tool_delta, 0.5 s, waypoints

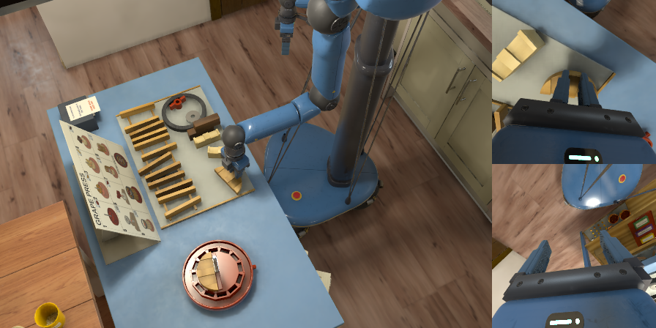R 131 1466 1423, 0 100 0, -7 0 -100, 94. L -62 1529 873, -1 100 2, 66 2 -75, 21. Base. Camera 2355, -2 86 51, 100 2 0

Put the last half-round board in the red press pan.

R500500500 L394638450498499520479 B500500500
